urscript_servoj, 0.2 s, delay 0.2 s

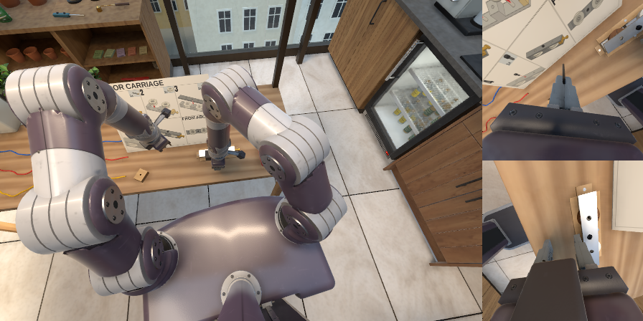R joints -28 36 39 96 3 -4 -57, 395 -13 47, 18 9 -98, 97 -16 17, 44. L joints -3 21 35 102 -4 1 130, 478 172 152, 34 -1 -94, -79 -55 -28, 4. Torso joints 851. Camera 4 -15 826, 43 -11 -90, -26 -97 0
servoj([-0.4859, 0.6348, 0.6789, 1.6812, 0.0571, -0.0642, -0.9939]) # right
rq_move(135) # right
servoj([-0.0437, 0.3734, 0.6070, 1.7866, -0.0688, 0.0240, 2.2606]) # left
rq_move(243) # left
set_torso([0.851])

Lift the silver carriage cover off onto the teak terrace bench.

servoj([-0.5183, 0.7096, 0.5190, 1.7989, 0.6162, -0.2803, -1.5480]) # right
servoj([-0.0432, 0.3725, 0.6090, 1.7844, -0.0721, 0.0247, 2.2635]) # left
rq_move(255) # left
